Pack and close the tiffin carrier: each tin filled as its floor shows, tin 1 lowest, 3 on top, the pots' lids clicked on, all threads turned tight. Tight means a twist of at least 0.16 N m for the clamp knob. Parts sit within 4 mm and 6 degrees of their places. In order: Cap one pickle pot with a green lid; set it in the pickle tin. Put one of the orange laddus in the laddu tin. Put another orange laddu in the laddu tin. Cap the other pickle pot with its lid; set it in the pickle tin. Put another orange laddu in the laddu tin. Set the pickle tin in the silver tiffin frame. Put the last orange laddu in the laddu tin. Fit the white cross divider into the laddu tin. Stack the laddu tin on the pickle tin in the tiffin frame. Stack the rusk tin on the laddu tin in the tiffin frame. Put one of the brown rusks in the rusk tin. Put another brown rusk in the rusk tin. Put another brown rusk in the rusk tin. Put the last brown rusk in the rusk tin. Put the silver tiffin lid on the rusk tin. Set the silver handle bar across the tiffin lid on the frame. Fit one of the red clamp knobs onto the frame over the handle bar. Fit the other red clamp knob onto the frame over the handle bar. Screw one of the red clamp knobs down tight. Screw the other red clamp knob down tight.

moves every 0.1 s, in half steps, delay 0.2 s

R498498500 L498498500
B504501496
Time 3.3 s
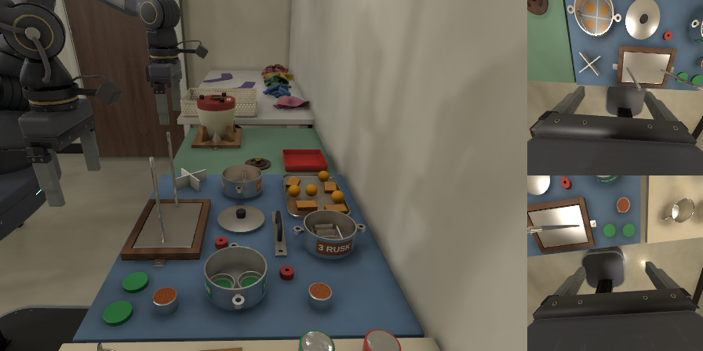C527 R422562370500600500499500400110e360468338 L441557453500600500500500400110e372471479

B515503486
B529506473
B542509462
B552511453
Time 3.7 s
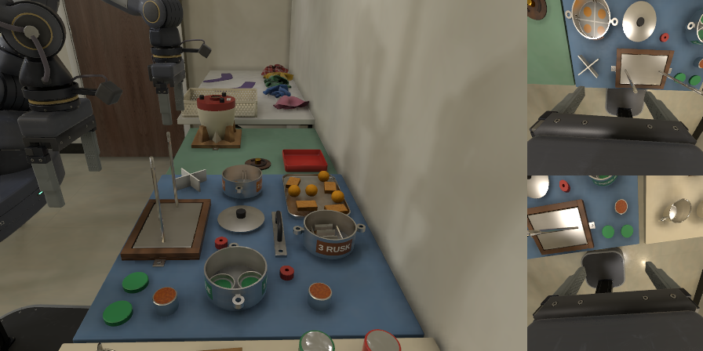C527 R426562367500600500495500400110e363468338 L448557449500600500496500400110e381471478

B557511448
B559511445
B556510448
B550509453
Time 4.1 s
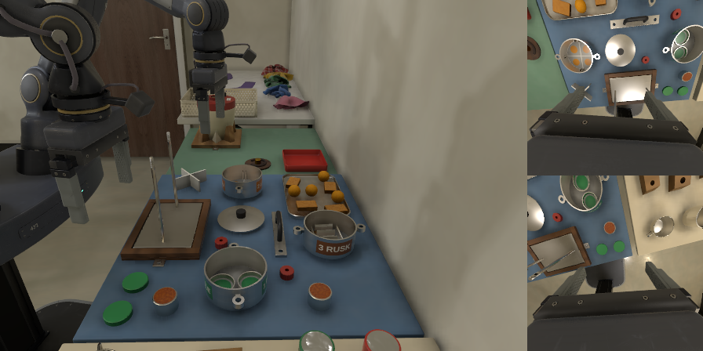C527 R443562356500600500480500402110e375468336 L477558433500600500481500402110e414471471

B539508463
B528506474
B514503487
hold
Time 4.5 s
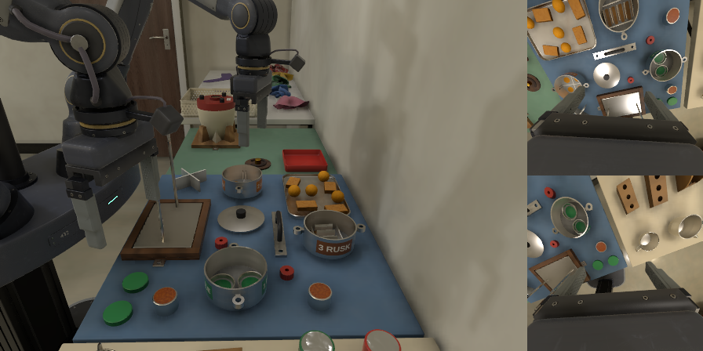C527 R453562345500600500469500405110e383468333 L496557418500600500469500405110e437471463

hold
hold
hold
hold
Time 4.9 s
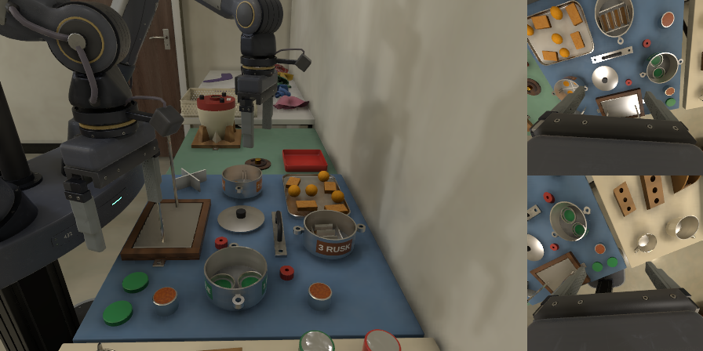C527 R453562344500600500469500405110e384468333 L496557417500600500469500405110e438471463

hold
hold
R496504501500498500460 L497502511500494500460
R493510504500498500460 L495508525500488500460
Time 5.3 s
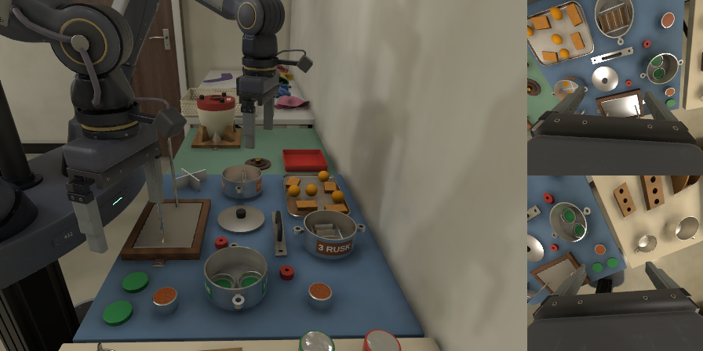C527 R453562344500600500469500405110e384468333 L496557417500600500469500405110e439471463

R489518506500496500460 L492518547500478500460
R487524506500494500500 L488526567500468500500
R486530509500494500500 L486536593500454500460
R482538510500492500462 L488544611500444500460
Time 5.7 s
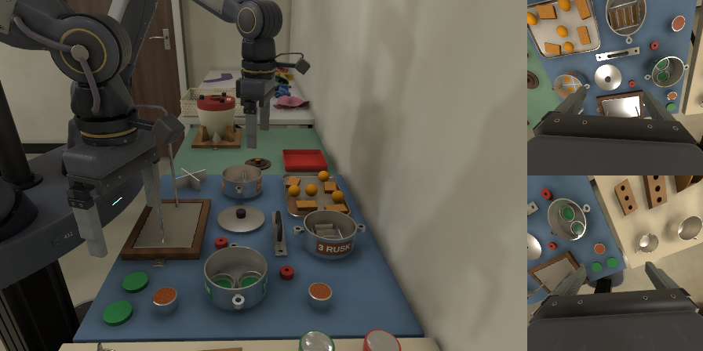C527 R451566345499600500472500404088e385468333 L495562428500600500488500401083e436470466

R477548514500490500500 L497544621500438500467
R473556515500488500500 L510540621500436500500
R471560516499486498500 L530534619500436500500
R471562516499486498500 L550530616502436499500
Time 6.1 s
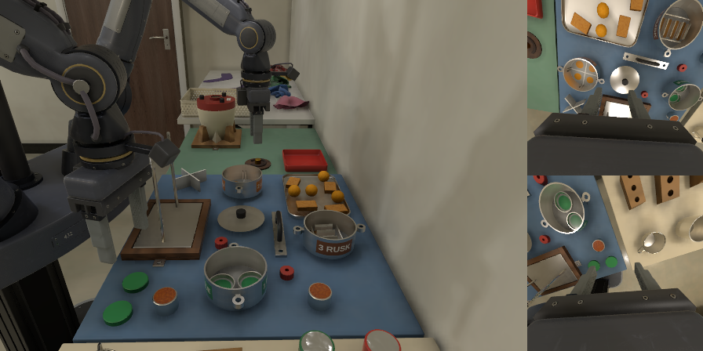C527 R447576348499600500478500402070e388469333 L495570451499600500528500404043e433470473

R470566518500486500500 L571530609502434499500
R472564517500486500500 L581534594499436498500
R473560515500486500500 L592546577499436498500
R473556513500488500500 L597560559502434499500
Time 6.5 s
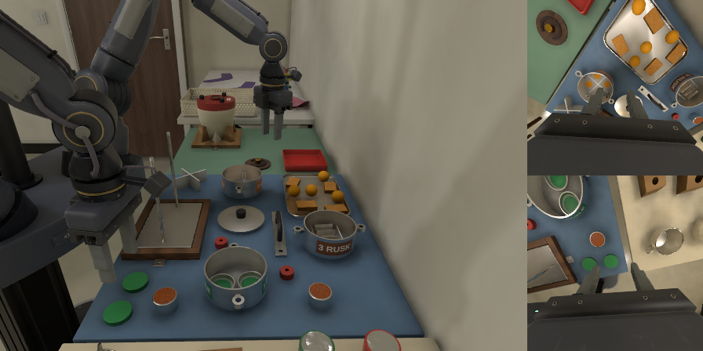C527 R442590351500600500489500401057e395471333 L509578474500600499570500428043e443476475

R475552512500488500500 L601574539502434499500
R477546514500490500500 L600578522501438497500
R480538511500492500500 L591574515499446498500
R483534507500492500500 L581566510499452498500
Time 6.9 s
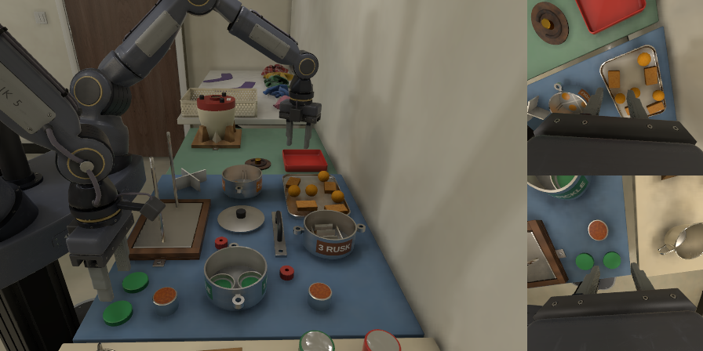C527 R436602354499600500498500400057e403474335 L532594484500600500596500473043e463494472

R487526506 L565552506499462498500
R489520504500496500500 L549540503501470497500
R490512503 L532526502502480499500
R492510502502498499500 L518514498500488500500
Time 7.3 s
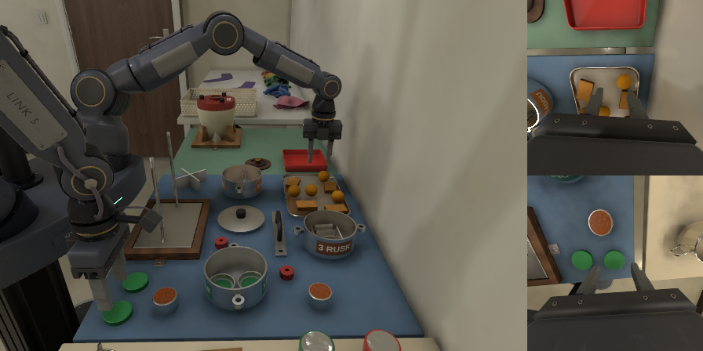C527 R434607355499600500502500400057e409477338 L544604486500600500600500497043e474513471

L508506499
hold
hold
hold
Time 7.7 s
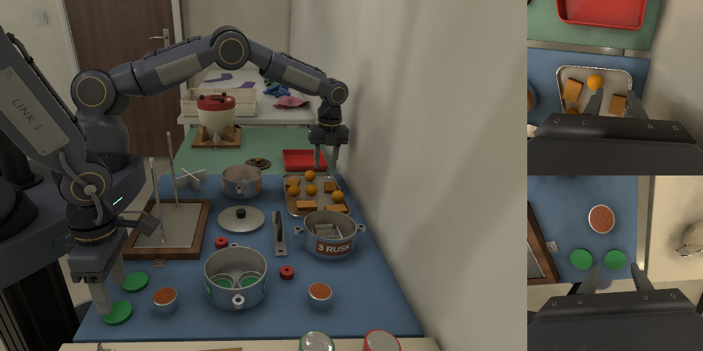C527 R433609356500600500503500400057e410477338 L547607486499600500600501503043e476518471

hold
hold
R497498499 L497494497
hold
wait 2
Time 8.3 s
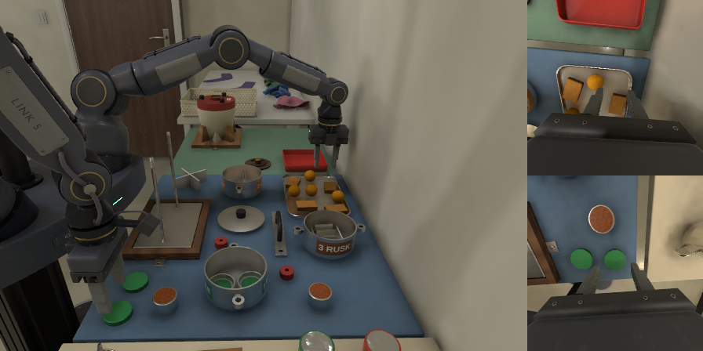C527 R433609356500600500503500400057e410477338 L547606486500600500600500503043e476517471

R497506499 L487498500500506500500
R497512499497500499500 L477498501499514498500
R498518501 L465498501499522498500
R498522501 L456500500500528500500
